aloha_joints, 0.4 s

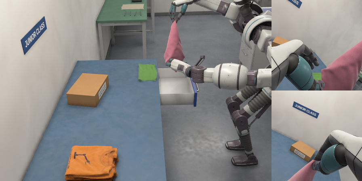R joints 138 23 -72 118 59 -98 91, 641 120 1288, 31 18 -93, 95 0 32, 0, tips 21 50 154, 25 65 155, 7 60 154. L joints 40 86 -18 111 164 -34 -19, 637 323 1070, -5 -93 -37, -97 13 -21, 46, tips 22 -24 153, 30 -91 154, 6 -90 154. Torso joints 395. Base. Camera 835 2038 1892, 4 -86 -51, -100 -2 -4
[0.704, 1.496, -0.309, 1.943, 2.860, -0.587, -0.323, 0.39, 0.022, -0.024, 0.153, 0.030, -0.091, 0.154, 0.006, -0.090, 0.154, 2.402, 0.399, -1.264, 2.059, 1.031, -1.707, 1.591, 0.00, 0.021, 0.050, 0.154, 0.025, 0.065, 0.155, 0.007, 0.060, 0.154, 0.395, 0.000, 0.000, 0.000]

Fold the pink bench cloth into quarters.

[0.704, 1.498, -0.309, 1.944, 2.861, -0.587, -0.323, 0.38, 0.022, -0.025, 0.153, 0.029, -0.091, 0.154, 0.006, -0.091, 0.154, 2.402, 0.399, -1.264, 2.058, 1.031, -1.707, 1.591, 0.00, 0.025, 0.079, 0.142, 0.028, 0.045, 0.146, 0.007, 0.053, 0.150, 0.395, 0.000, 0.000, 0.000]
